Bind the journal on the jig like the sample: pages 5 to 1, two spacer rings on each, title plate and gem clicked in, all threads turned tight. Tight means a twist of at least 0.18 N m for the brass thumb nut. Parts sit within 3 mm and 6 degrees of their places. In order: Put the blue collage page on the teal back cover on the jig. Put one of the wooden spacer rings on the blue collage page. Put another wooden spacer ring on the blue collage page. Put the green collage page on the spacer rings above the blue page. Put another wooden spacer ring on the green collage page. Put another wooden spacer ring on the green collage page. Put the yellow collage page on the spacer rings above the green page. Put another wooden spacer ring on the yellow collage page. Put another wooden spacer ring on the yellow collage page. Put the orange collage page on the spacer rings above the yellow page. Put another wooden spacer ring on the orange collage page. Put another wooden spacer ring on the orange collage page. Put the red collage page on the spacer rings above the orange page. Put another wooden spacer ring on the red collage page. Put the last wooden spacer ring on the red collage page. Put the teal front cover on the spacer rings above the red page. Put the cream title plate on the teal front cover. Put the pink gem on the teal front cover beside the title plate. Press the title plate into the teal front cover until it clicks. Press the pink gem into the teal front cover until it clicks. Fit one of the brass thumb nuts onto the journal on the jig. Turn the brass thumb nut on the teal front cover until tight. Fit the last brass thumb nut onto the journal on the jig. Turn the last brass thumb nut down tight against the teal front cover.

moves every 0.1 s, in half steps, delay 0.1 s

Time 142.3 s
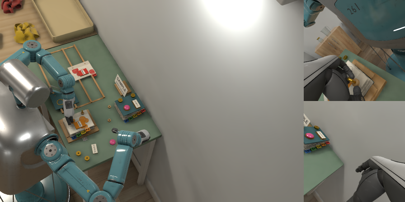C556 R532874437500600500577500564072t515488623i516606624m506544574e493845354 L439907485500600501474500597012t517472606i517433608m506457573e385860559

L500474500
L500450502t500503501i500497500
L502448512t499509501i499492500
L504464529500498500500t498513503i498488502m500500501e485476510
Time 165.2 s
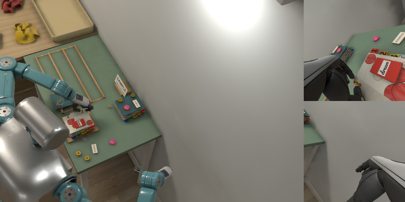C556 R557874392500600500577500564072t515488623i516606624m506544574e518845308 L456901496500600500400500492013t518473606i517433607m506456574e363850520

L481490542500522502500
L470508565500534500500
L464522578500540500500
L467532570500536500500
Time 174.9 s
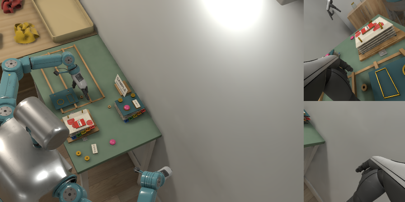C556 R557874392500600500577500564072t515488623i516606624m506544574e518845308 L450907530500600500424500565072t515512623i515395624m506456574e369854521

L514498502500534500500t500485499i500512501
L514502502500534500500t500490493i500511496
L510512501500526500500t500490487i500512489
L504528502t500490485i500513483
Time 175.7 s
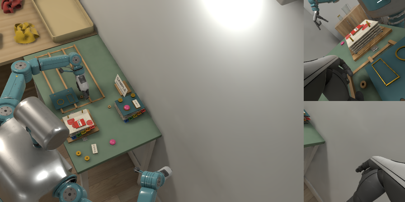C556 R557874392500600500577500564072t515488623i516606624m506544574e518845308 L452912531500600500443500582025t517481607i516425608m506456574e379857521

L500500500i501504500
hold
Lt500499500
Lt501498500
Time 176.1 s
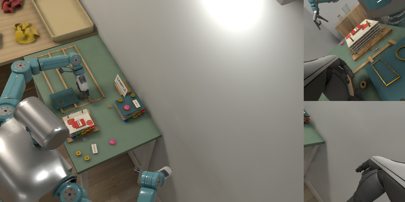C556 R557874392500600500577500564072t515488623i516606624m506544574e518845308 L452912531500600500443500582017t517477606i518432608m506456574e379857521

L500502500t500499499i500503499m500500499
L496512498t500498500i499501500m501500500
L493522495t500499500i500502500m500500499
L493526495t500498500i500499500m500500501
L494526497t500499500e498502500
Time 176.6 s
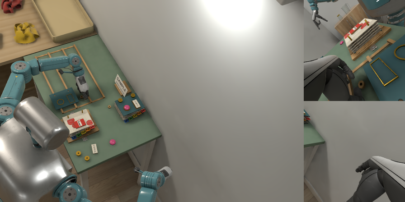C556 R557874392500600500577500564072t515488623i516606624m506544574e518845308 L452914530500600500443500582014t517474606i517434608m506456574e378858521

L498524498
L500518500
hold
hold
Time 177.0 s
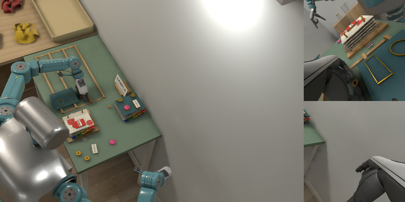C556 R557874392500600500577500564072t515488623i516606624m506544574e518845308 L451919530500600500443500582013t517473606i517433607m506456574e378859521

Lt501497500i500503500
Lt500495500i500504500
Li500504501
Lt500497500i500504501
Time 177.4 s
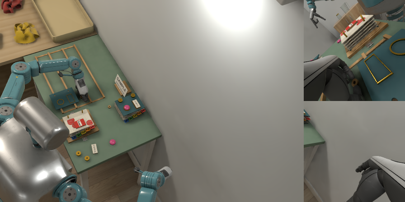C556 R557874392500600500577500564072t515488623i516606624m506544574e518845308 L451919530500600500443500582009t517470606i518436607m506456574e378859521

Li500504500
Lt501498500i501505500
Lt500502500i500501500
Lt500501499m500500498
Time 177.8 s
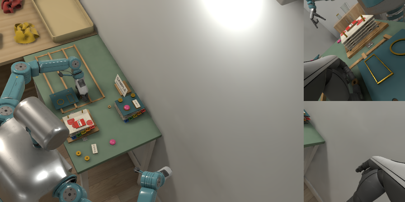C556 R557874392500600500577500564072t515488623i516606624m506544574e518845308 L451919530500600500443500582005t518468606i518439608m506456574e378859521

Lt500499499i500502499m500500497
L500500500i500502500m500500497
Lm500500497
L500498502
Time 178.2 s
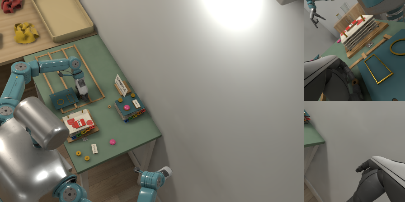C556 R557874392500600500577500564072t515488623i516606624m506544574e518845308 L451919530500600500443500582005t518468606i518440607m506456571e378859521

Lt500499500m500500498
L500500500
hold
hold
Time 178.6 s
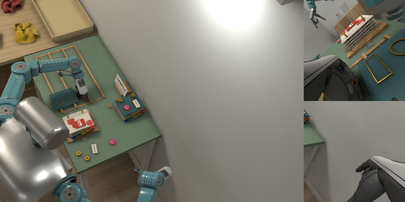C556 R557874392500600500577500564072t515488623i516606624m506544574e518845308 L451919530500600500443500582005t518468606i518440608m506456569e378859521

L500494500
L500484500
L501466494500494500500
L502450482500484500500
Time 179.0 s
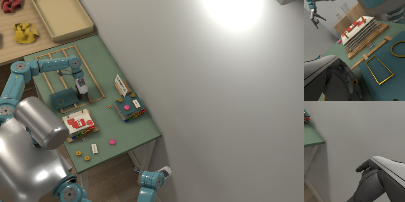C556 R557874392500600500577500564072t515488623i516606624m506544574e518845308 L451917530500600500442500582005t518468606i518440608m506456569e378859521

L505438462502468500500
L507432442500450500500
L509432429500436500500
L510438421498430500500
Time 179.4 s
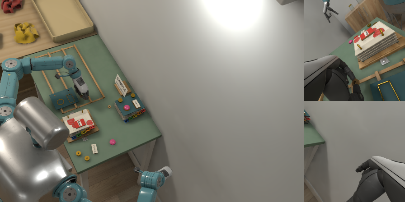C556 R557874392500600500577500564072t515488623i516606624m506544574e518845308 L452904521500600501422499563005t518468606i518440608m506456569e369854521

L511448417498428500500e459464493
L510454419498428500500
L510464425498434500500
L508478435498444500500
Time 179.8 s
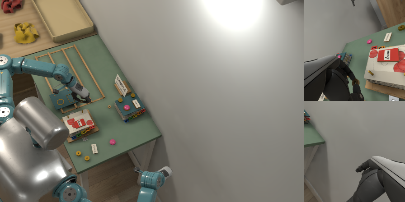C556 R557874392500600500577500564072t515488623i516606624m506544574e518845308 L454893504499600501401499517005t518468606i518440608m506456569e360847520

L508494455498460498500
L505510476498478498500
L501516492
L500510498498498500500
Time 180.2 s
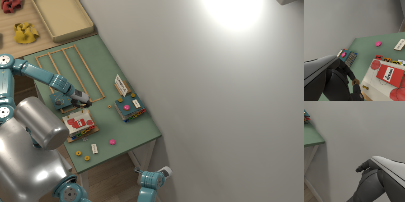C556 R557874392500600500577500564072t515488623i516606624m506544574e518845308 L455892496500600501400500493005t518468606i518440608m506456569e363846520

L500504500
hold
hold
L500508500
L500518500
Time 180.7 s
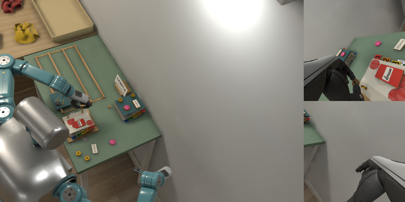C556 R557874392500600500577500564072t515488623i516606624m506544574e518845308 L456893496500600500400500492005t518468606i518440608m506456569e363846520

L500522500
L500520500
L500516500
L500512500
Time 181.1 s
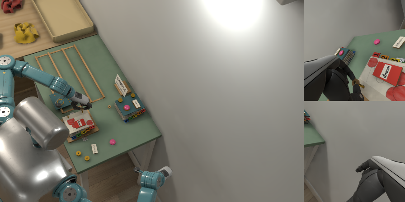C556 R557874392500600500577500564072t515488623i516606624m506544574e518845308 L455897496500600500400500492005t518468606i518440608m506456569e363848520

L500512500
L500510500
L500506500
hold
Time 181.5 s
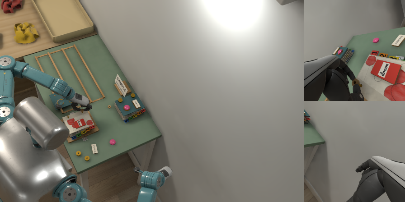C556 R557874392500600500577500564072t515488623i516606624m506544574e518845308 L455900496500600500400500492005t518468606i518440608m506456569e363849520

hold
hold
L500514500
L500524500
L500524500
